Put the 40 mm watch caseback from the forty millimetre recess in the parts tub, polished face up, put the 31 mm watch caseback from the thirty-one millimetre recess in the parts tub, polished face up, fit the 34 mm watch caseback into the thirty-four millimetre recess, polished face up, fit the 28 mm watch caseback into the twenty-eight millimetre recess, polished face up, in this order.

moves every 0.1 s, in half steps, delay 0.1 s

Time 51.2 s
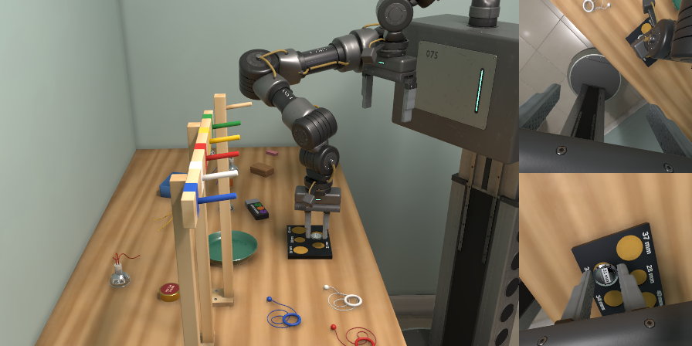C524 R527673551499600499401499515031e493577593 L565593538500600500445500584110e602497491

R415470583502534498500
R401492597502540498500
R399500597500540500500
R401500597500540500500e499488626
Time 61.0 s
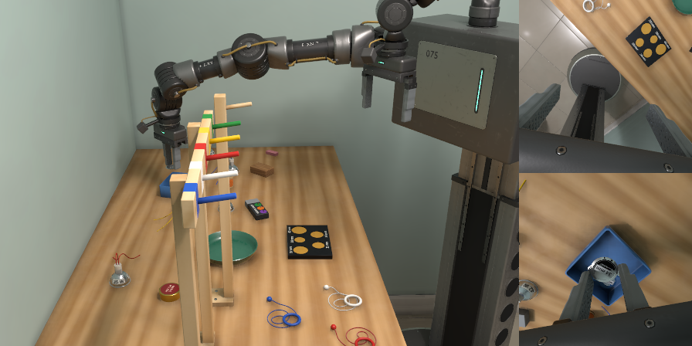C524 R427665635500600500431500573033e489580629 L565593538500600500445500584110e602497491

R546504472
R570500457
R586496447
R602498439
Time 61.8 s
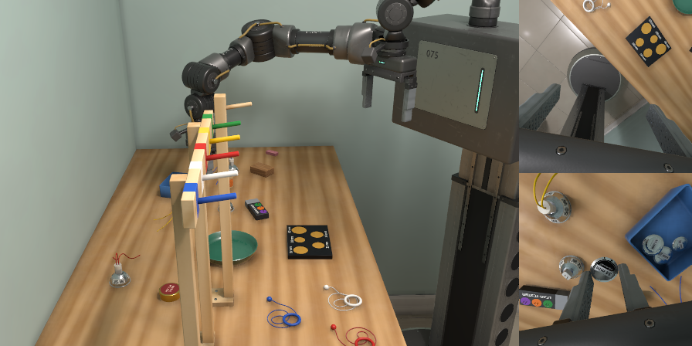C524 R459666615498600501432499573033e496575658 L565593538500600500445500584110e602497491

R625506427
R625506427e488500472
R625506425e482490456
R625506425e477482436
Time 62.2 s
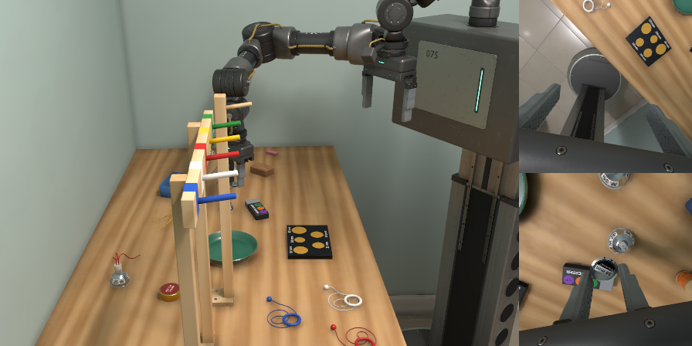C524 R482667601499600500432499573033e494575654 L565593539500600500445500584110e602497491

R623508427e475492420
R623506427e475498406
R625508427e477498382
R621504429e483496368
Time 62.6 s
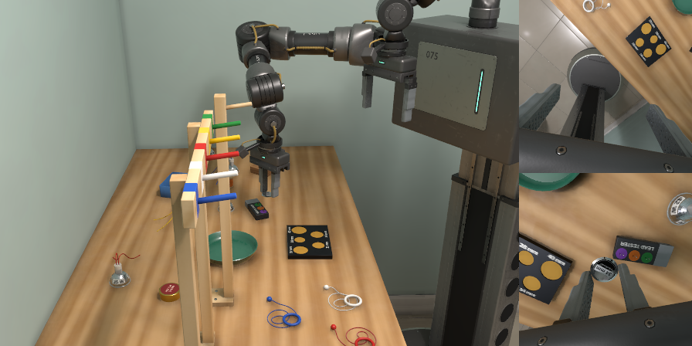C524 R506668586499600500432499573033e490574635 L565593538500600500445500584110e602497491

R619506429e491504356
R613524433e503530356
R596550443e515556370
R566564461e517564412
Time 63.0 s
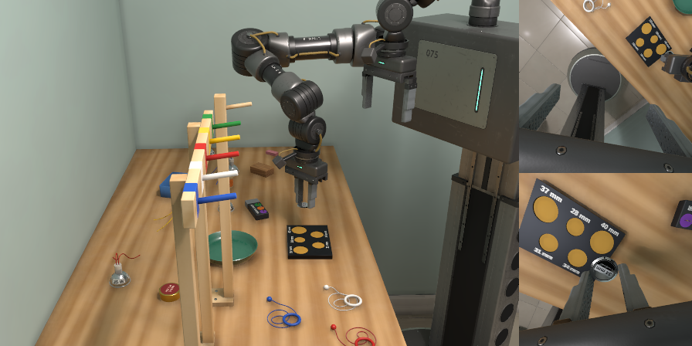C524 R529671572500600500432500573033e490579607 L565593538500600500445500584110e602497491

R532562482
R506542498
R500520502
hold
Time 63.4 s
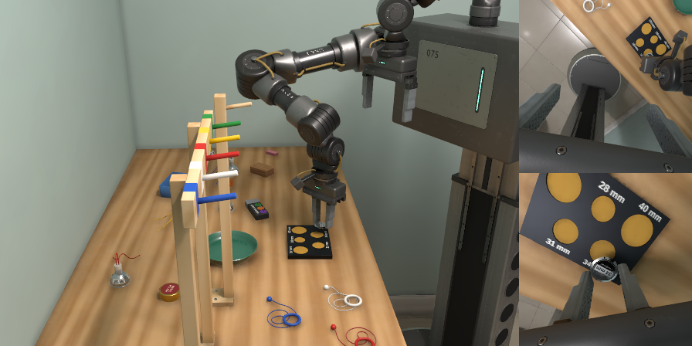C524 R535682569500600500432500573033e492587602 L564593538500600500445500584110e602497491

hold
hold
R492510492500498500500
R484520486
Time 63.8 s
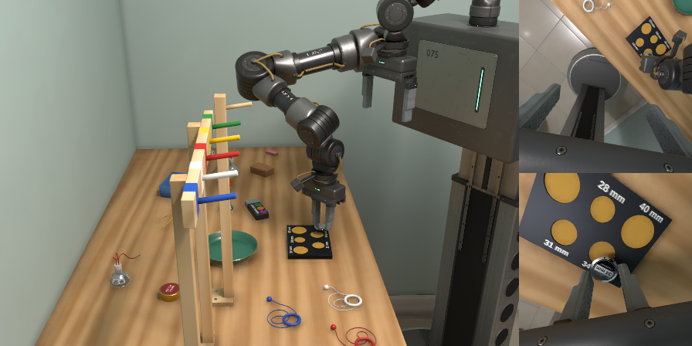C524 R535682569500600500432500573033e492588602 L565593538500600500445500584110e602497491

R486522486
R492516492
hold
hold
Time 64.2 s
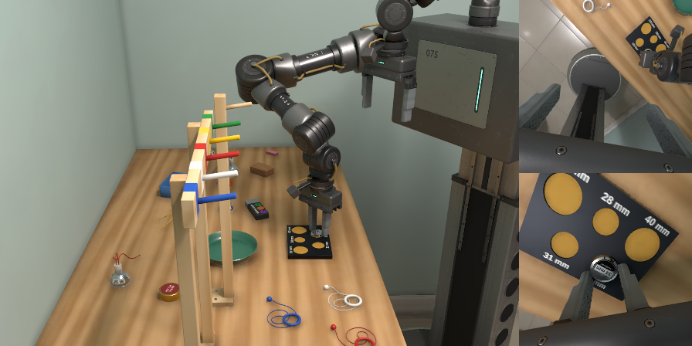C524 R533686566500600500431500573033e492590602 L564593538500600500445500584110e602497491

hold
hold
R500500500500500500510
R500500500500500500504
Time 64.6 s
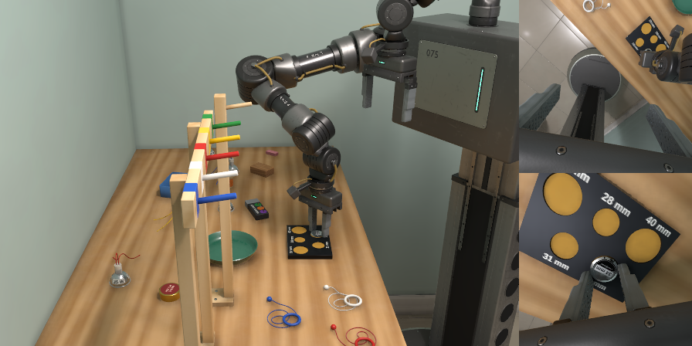C524 R533686567500600500431500573033e492590602 L565593538500600500445500584110e602497491

hold
hold
hold
R500496500
R500492498500500500477
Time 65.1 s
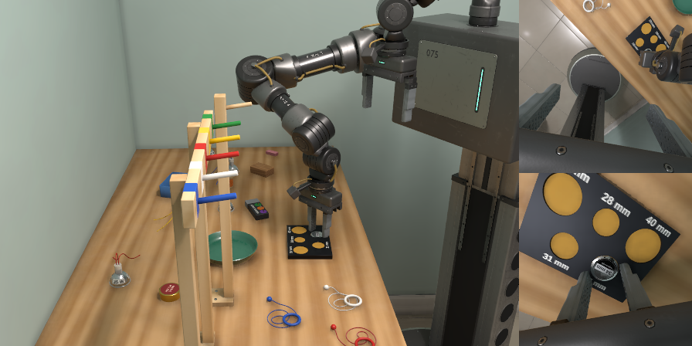C524 R533686567500600500431500573037e492590603 L565593538500600500445500584110e602497491

R496492494
R492496492
R492500494
R496504496
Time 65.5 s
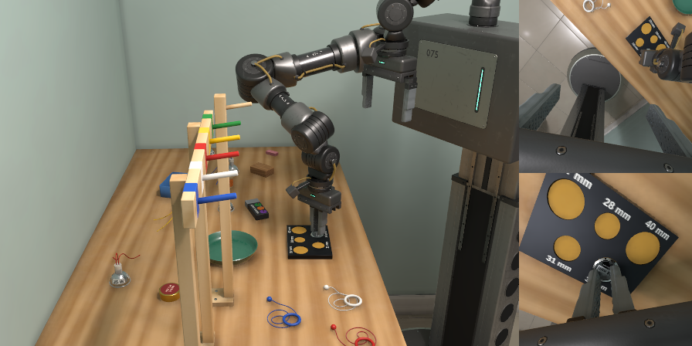C524 R532685565500600500431500573014e492589602 L565593538500600500445500584110e602497491

R500506498
R500506500
R500506500
R500506500
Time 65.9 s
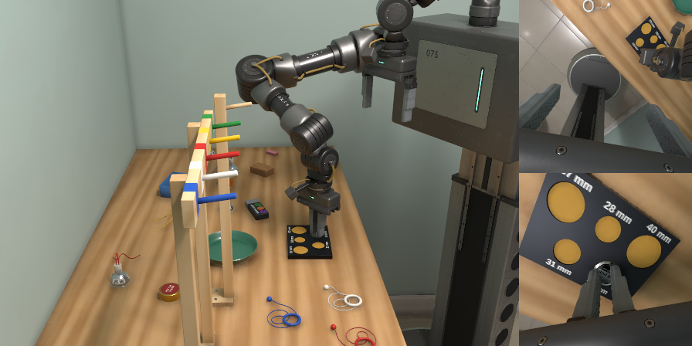C524 R532686565500600500431500573014e492590602 L565593538500600500445500584110e602497491

hold
hold
R500482500
R500456500
R494422502
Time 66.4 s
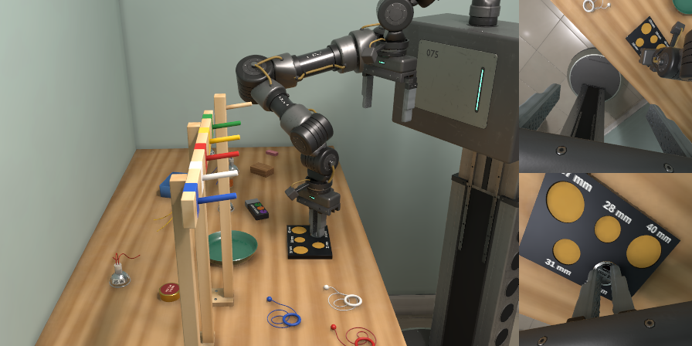C524 R532684565500600500431500573014e492587602 L565593538500600500445500584110e602497491

R480402504e488412516
R444414508
R406444513
R384474517
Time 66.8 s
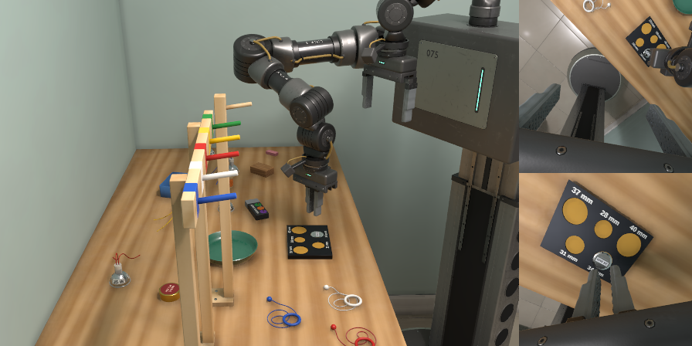C524 R525667566500600500431500573014e489572611 L565593538500600500445500584110e602497491

R386492517
R408500513
R440500508
R472498504
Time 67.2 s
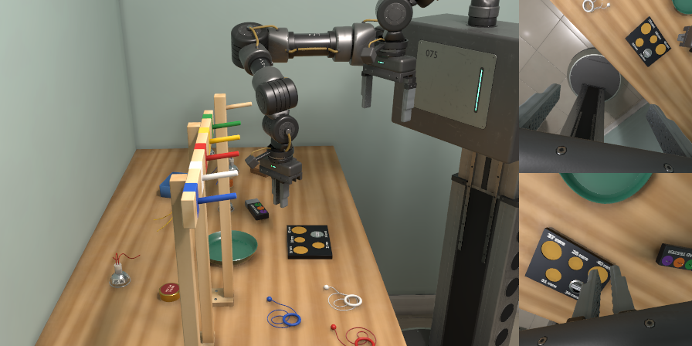C524 R504665569500600500431500573014e489571622 L564593539500600500445500584110e602497491

hold
hold
hold
B500500499
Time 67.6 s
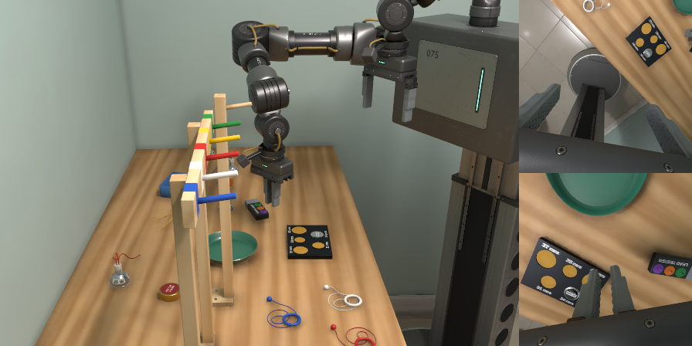C524 R502665569500600500431500573014e489571622 L565593538500600500445500584110e602497491

B506500492
B517500480
B530499468
R492506500 B541499460
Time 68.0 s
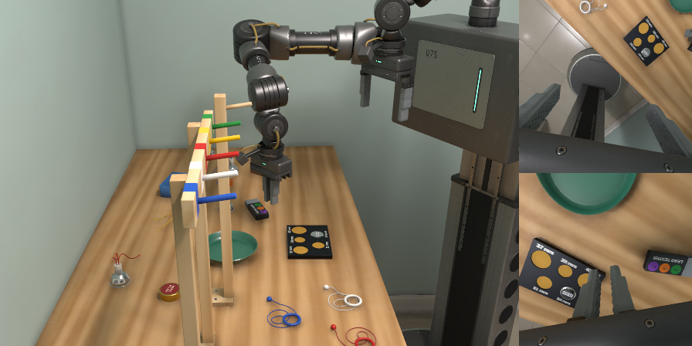C524 R499664575499600500436499577014e487570630 L560593540499600500450500587110e590497490

L488504499 B550499451
R496504498 B556498442
R500500502500502500500 B561498433
B563497429
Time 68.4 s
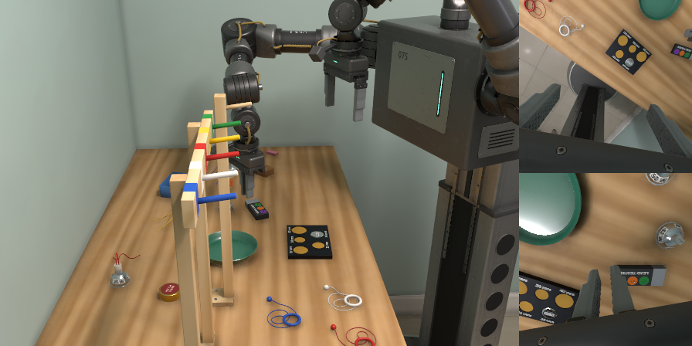C524 R480665587500600500450500586014e478571645 L534594543500600500465500594110e555497489

B561497429
B557498432
B552498440
B543499449
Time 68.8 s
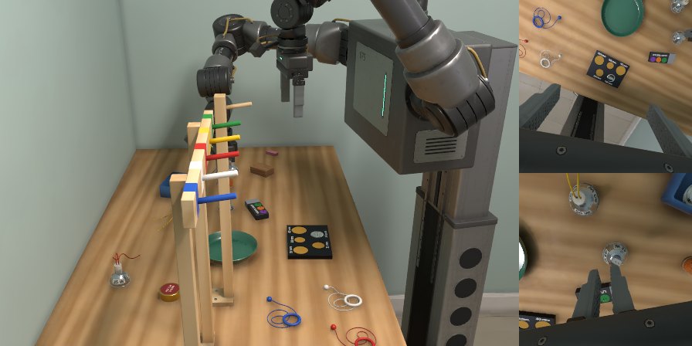C524 R463665608500600500469500595014e473571663 L507594553500600500485500599110e518497495

B532500461
R504496498 B520500476
hold
R504496495
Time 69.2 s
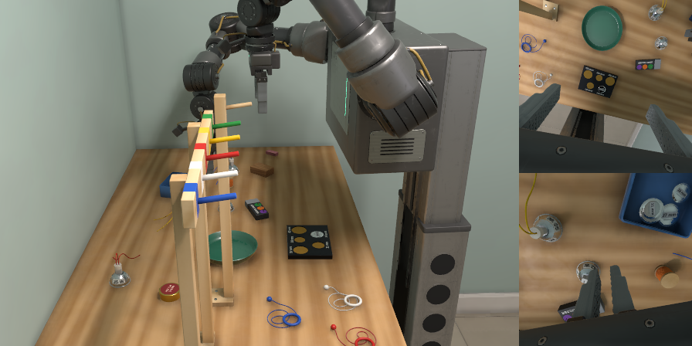C524 R456665618500600500478500598014e472571670 L494594560500600500495500600110e503497500

hold
R502498496500498500500 L502498496
R498502501
R497502502
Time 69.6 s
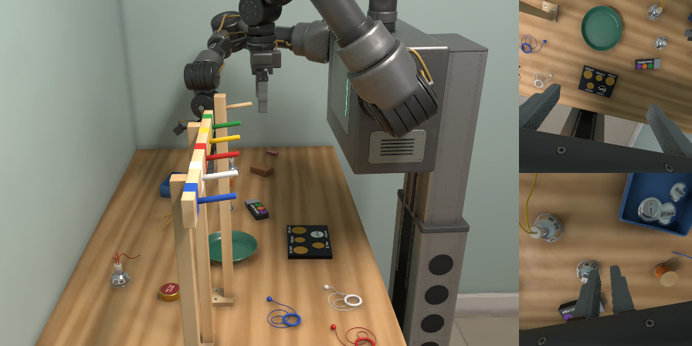C524 R457665617500600500477500597014e472571670 L496593559500600500495500600110e504497500

hold
hold
hold
hold
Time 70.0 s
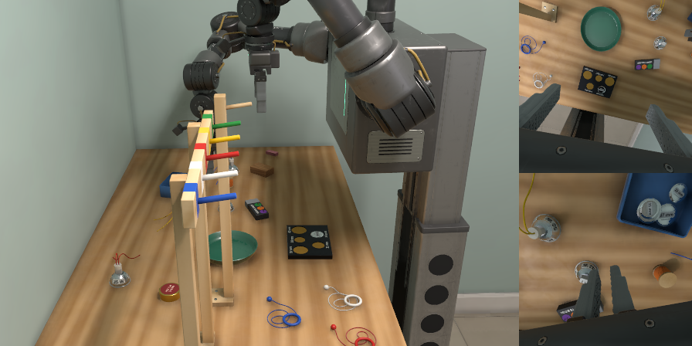C524 R457665618500600500478500597014e472571670 L495593560500600500495500600110e504497500

hold
R486502515500494500518
R470504531500488500500
R448508553500478500500
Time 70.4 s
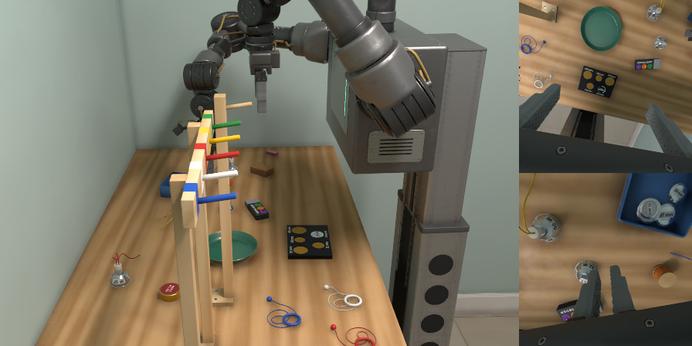C524 R455665620500600500475500597023e473571672 L495593559500600500495500600110e504497500

R430510570500470500500
R419512584500466500500
R415514588500464500500
R421522580501462502500
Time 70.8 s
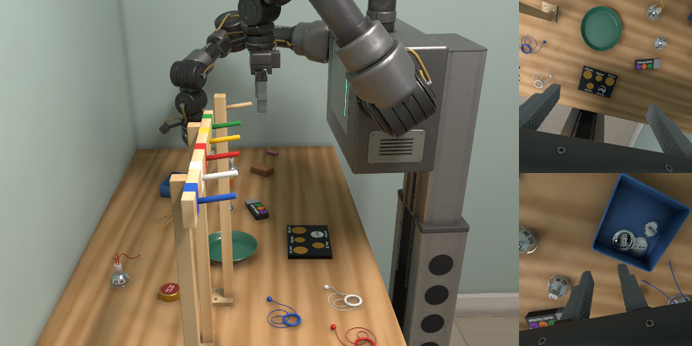C524 R441667634501600500456500590032e475571675 L495593560500600500495500600110e504497500

R432532567501464502500
R457538541501472502500
R480538521501482502500
R498524504501490502500
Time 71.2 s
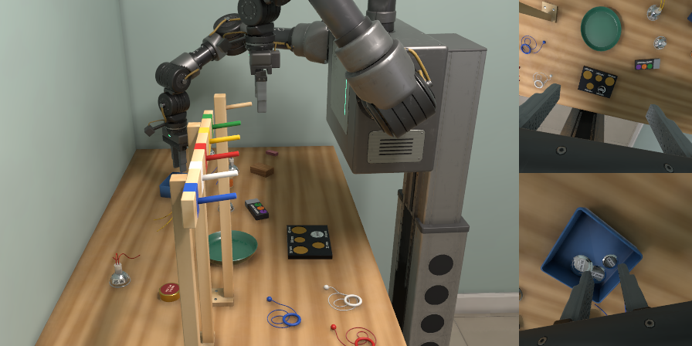C524 R429674645501600500438500578032e474575673 L495593560500600500495500600110e504497500

hold
R501500497
hold
hold
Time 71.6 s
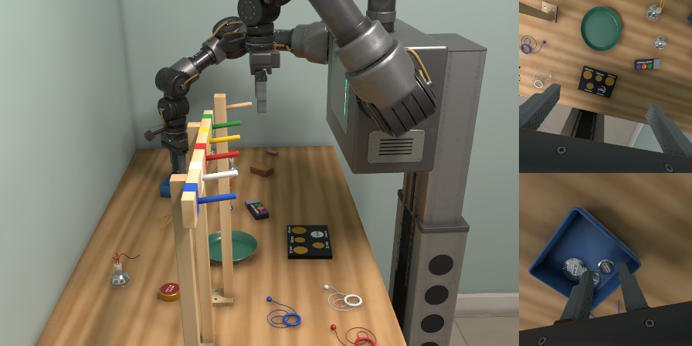C524 R429676645500600500435500576032e474575673 L495593560500600500495500600110e504497500

R502522499
R504546500
R504558500e495530487
R500550500
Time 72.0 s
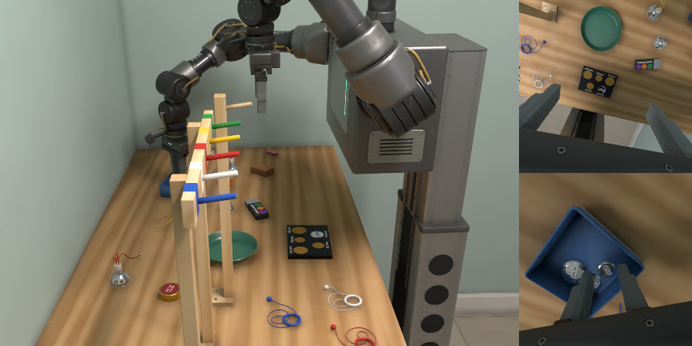C524 R430682645500600500436500576032e473580672 L495593560500600500495500600110e504497500

R500534500
R500520500
R500508500
hold
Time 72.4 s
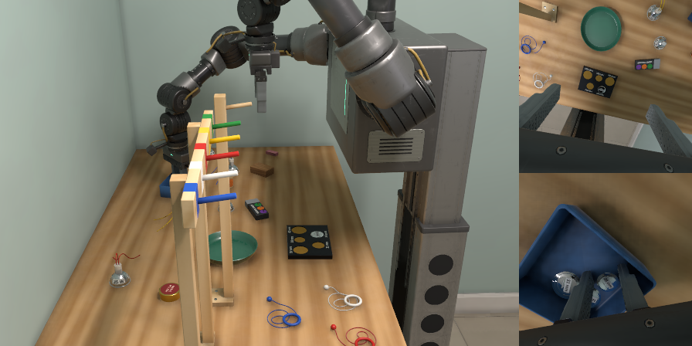C524 R430688645500600500436500576032e473582670 L495593559500600500495500600110e503497500

hold
R500502500499500498491
hold
R500502500500500500500
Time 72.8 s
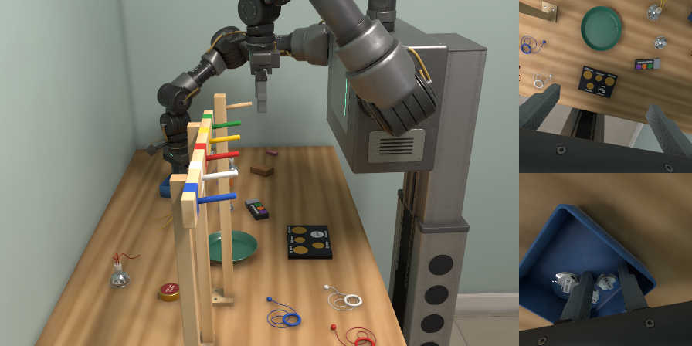C524 R430688645500600500436500576032e473582670 L495593560500600500495500600110e503497500

hold
hold
hold
R502482499
R502458499
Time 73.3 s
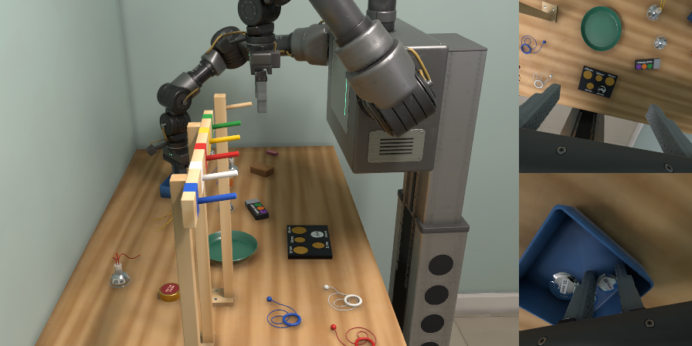C524 R430688645500600500436500576026e473582671 L495593560500600500495500600110e504497500

R502422496
R510402490
R532406468
R555426443
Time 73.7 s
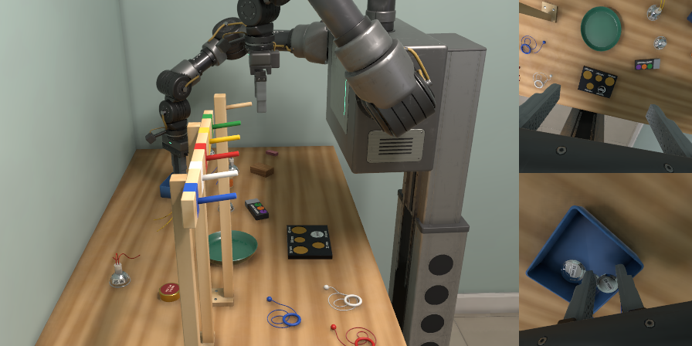C524 R431673644499600500436500576026e475571675 L495593560500600500495500600110e503497500

R576460424
R581484416e493490488
R584498413e486500480
R578500418e481502472
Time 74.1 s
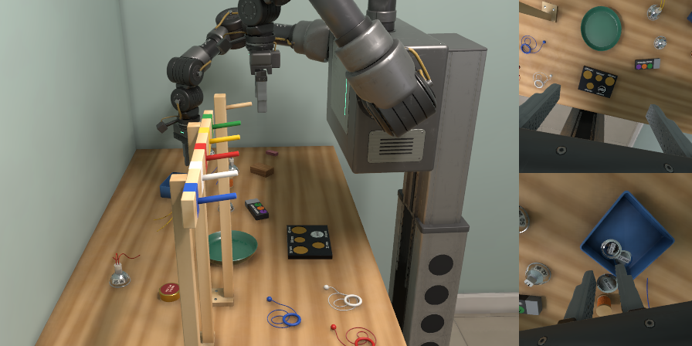C524 R445665629499600500436499576026e474568674 L495593560500600500495500600110e504497500

R561500437e483502475
R541500458
R521502481
hold
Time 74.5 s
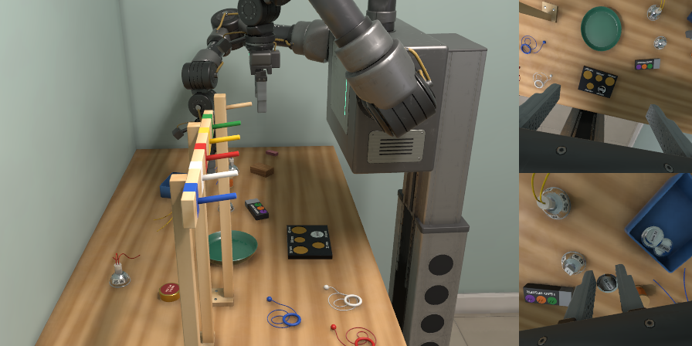C524 R456665618500600500436500576026e472569670 L495593559500600500495500600110e504497500

R500500500
hold
hold
B497500503
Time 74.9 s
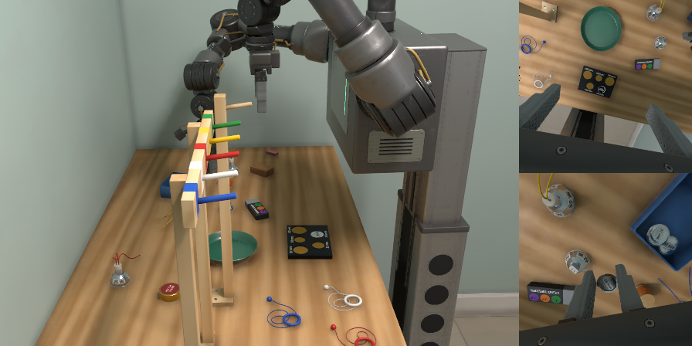C524 R457665618500600500436500576026e472569670 L495593560500600500495500600110e504497500

B487500513
B472499529
R505496497 B458498546
L515496494 B448497557
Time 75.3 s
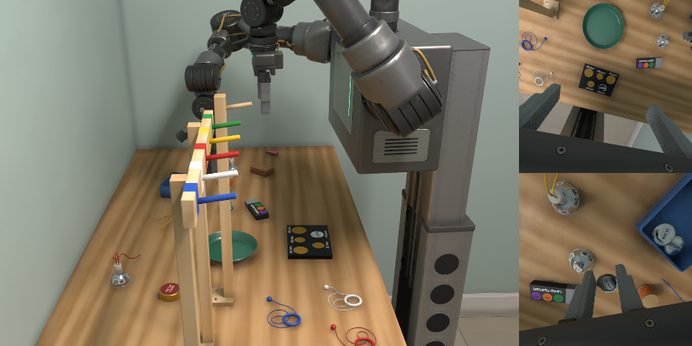C524 R460666613501600500432501573026e475569664 L501594557501600500490500600110e517497496

B440496562
B437496565
B439496562
B445496556
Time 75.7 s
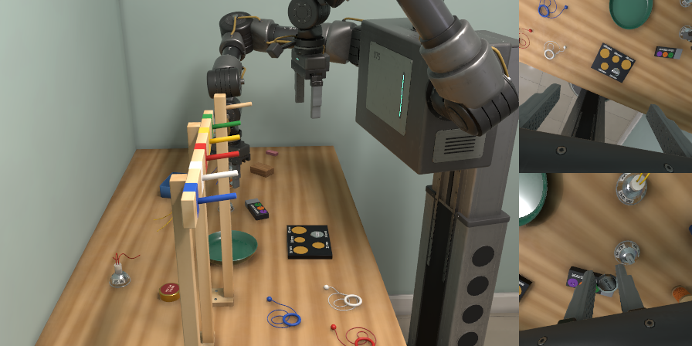C524 R478665595500600500420500560026e482569647 L529593546500600500473500596110e554497490

B454497546
B466498532
B481499517
R494504501
